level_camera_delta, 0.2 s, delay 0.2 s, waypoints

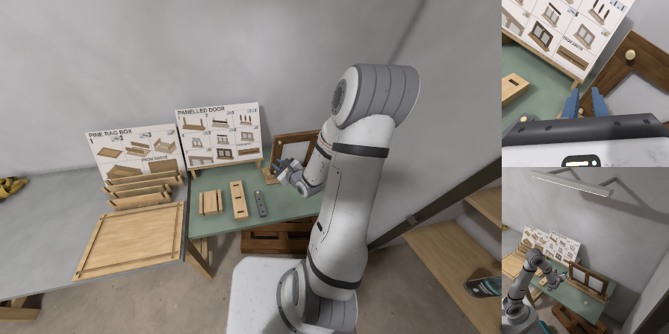R 122 566 547, -38 36 85, 70 -49 52, 21. Base. Camera 766, 0 73 68, 100 0 0

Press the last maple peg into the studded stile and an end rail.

R480540490465504498507 B500500500
